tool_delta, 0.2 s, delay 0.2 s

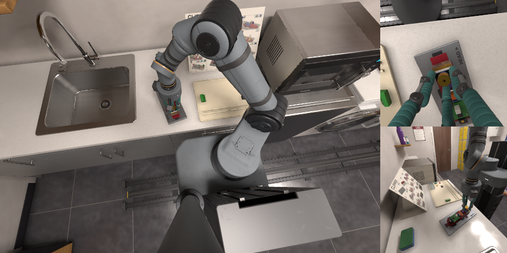R -87 697 377, 0 100 0, -71 0 -71, 32. Base. Camera 766, 0 93 36, 100 0 0

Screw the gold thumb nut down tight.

R500500500500500393500
